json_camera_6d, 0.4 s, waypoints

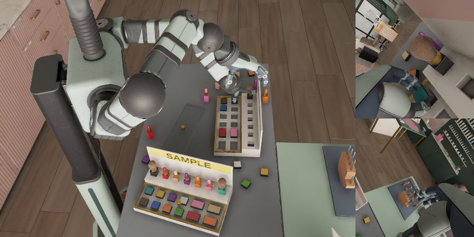R 187 -102 996, 10 68 73, 98 -19 4, 81, tips 13 -10 103, 18 89 104, 3 90 105, -11 90 102. L 245 -90 1534, 11 68 73, -13 73 -67, 24, tips 13 -21 104, 20 -58 105, 5 -58 106, -8 -36 47. Base. Camera 1120, -10 -68 -72
{"right": {"position": [0.187, -0.102, 0.996], "rotation": [-0.169, -0.707, 0.687, 0.981, -0.192, 0.043], "gripper": 0.081, "thumb": [0.013, -0.010, 0.103], "index": [0.018, 0.089, 0.104], "middle": [0.003, 0.090, 0.105], "ring": [-0.011, 0.090, 0.102]}, "left": {"position": [0.245, -0.090, 1.534], "rotation": [0.986, 0.024, -0.166, -0.130, 0.734, -0.667], "gripper": 0.024, "thumb": [0.013, -0.021, 0.104], "index": [0.020, -0.058, 0.105], "middle": [0.005, -0.058, 0.106], "ring": [-0.008, -0.036, 0.047]}, "base": [0.000, 0.000, 0.000]}

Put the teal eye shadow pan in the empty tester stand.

{"right": {"position": [0.187, -0.102, 0.996], "rotation": [-0.168, -0.706, 0.688, 0.980, -0.192, 0.043], "gripper": 0.081, "thumb": [0.013, -0.010, 0.103], "index": [0.018, 0.089, 0.104], "middle": [0.003, 0.090, 0.105], "ring": [-0.011, 0.090, 0.102]}, "left": {"position": [0.246, -0.084, 1.539], "rotation": [0.985, 0.028, -0.172, -0.137, 0.734, -0.665], "gripper": 0.009, "thumb": [0.014, -0.031, 0.102], "index": [0.019, -0.053, 0.104], "middle": [0.005, -0.052, 0.104], "ring": [-0.008, -0.036, 0.047]}, "base": [0.000, 0.000, 0.000]}
